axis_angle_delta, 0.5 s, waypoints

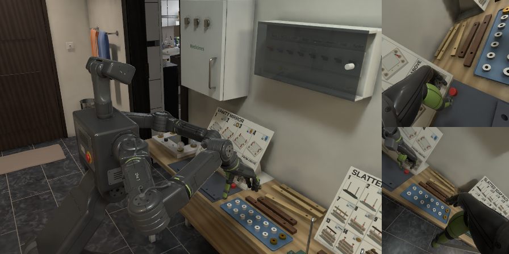R 322 -443 207, -1 0 -100, 100 -1 -1, 96, tips 15 -12 123, 21 106 124, 4 106 125, -13 107 122, -28 104 102. L 532 -186 51, -1 0 -100, -81 59 1, 18, tips 15 -24 124, 15 -70 125, 6 -43 74, -10 -40 66, -21 -39 60. Base. Camera -329 -1118 831, 51 77 -38, 83 -56 0

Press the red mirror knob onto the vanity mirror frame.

right position: -0.1 0.1 0.1; rotation: -0.38 -0.71 0.59 0.8; thumb: 0.0 0.0 0.0
left position: 0.1 -0.1 -2.0; gripper: 1.8; thumb: 0.0 0.0 0.0; index: 0.0 0.0 0.0; middle: 0.0 -0.1 0.0; ring: 0.0 0.0 0.0; little: 0.1 0.0 0.0
base: 0.0 0.0 0.0
